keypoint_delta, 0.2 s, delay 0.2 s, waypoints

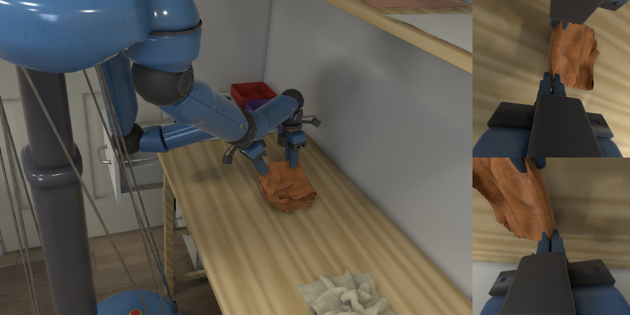R 246 806 1299, 14 99 -4, -48 10 87, 8. L 143 802 1240, 47 87 16, 48 -10 -87, 8. Base. Camera 1665, 4 52 85, 100 -7 0

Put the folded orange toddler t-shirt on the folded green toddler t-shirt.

R500463500498500504503499496 L500462500497501504502500496 B501501500
